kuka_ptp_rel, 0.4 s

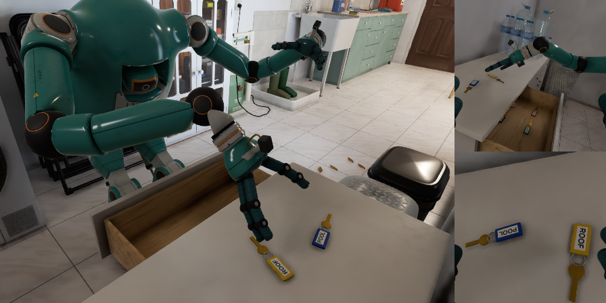R joints 88 44 -38 86 -144 66 -39, 760 -113 241, 73 19 -66, 8 -98 -19, 126, tips 0 -75 146, 12 74 147, -12 74 147. L joints 42 58 32 97 -50 82 -131, 501 313 419, 28 -96 -7, -94 -29 19, 126, tips 0 75 145, 12 -74 147, -12 -74 147. Torso joints 277. Camera 955 -504 592, -57 65 -50, 73 68 6

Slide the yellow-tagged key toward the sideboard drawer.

R: PTP_REL {A1 1.95, A2 -5.18, A3 -2.08, A4 -9.88, A5 -1.89, A6 -5.34, A7 -1.64}
